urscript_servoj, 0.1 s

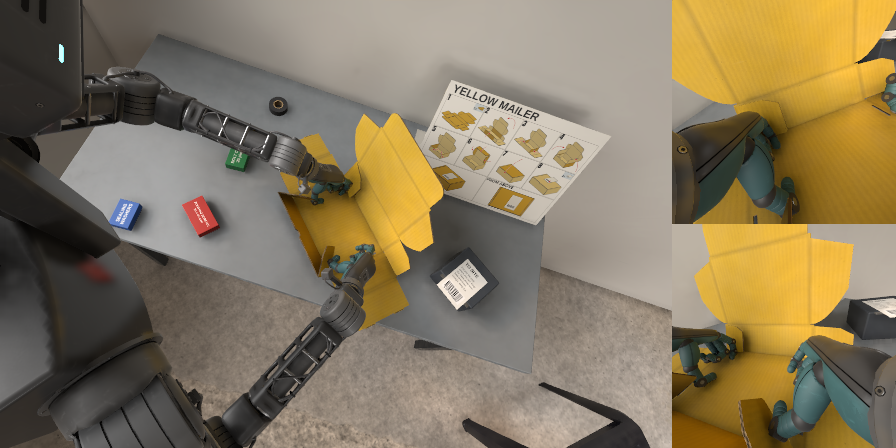R joints -13 16 -2 116 35 -52 30, 479 -177 33, 14 64 -76, 98 -21 0, 29, tips 16 16 107, 16 78 108, 6 44 74, -10 40 66. L joints 45 23 -72 86 31 -49 60, 552 -30 0, -8 -31 -95, -98 21 2, 30, tips 15 -16 107, 16 -77 108, 6 -44 74, -10 -40 66. Torso joints 311. Base. Camera 209 -273 913, 31 18 -93, 77 -62 14
servoj([-0.2306, 0.2737, -0.0338, 2.0185, 0.6159, -0.9054, 0.5171]) # right
rq_move(177) # right
set_thumb([0.016, 0.016, 0.107]) # right
set_index([0.016, 0.078, 0.108]) # right
set_middle([0.006, 0.044, 0.074]) # right
set_ring([-0.010, 0.040, 0.066]) # right
servoj([0.7807, 0.4040, -1.2488, 1.5083, 0.5324, -0.8575, 1.0495]) # left
rq_move(177) # left
set_thumb([0.015, -0.016, 0.107]) # left
set_index([0.016, -0.077, 0.108]) # left
set_middle([0.006, -0.044, 0.074]) # left
set_ring([-0.010, -0.040, 0.066]) # left
set_torso([0.311])
set_base([0.000, 0.000, 0.0000])

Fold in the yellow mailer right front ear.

servoj([-0.2321, 0.3462, 0.0487, 1.9705, 0.7644, -0.8952, 0.4355]) # right
rq_move(179) # right
set_index([0.016, 0.078, 0.107]) # right
set_ring([-0.010, 0.040, 0.067]) # right
servoj([0.7738, 0.4037, -1.2556, 1.4876, 0.5422, -0.8422, 1.0366]) # left
rq_move(167) # left
set_thumb([0.012, -0.017, 0.107]) # left
set_index([0.015, -0.085, 0.111]) # left
set_ring([-0.010, -0.040, 0.065]) # left
set_base([0.000, 0.000, 0.0005])
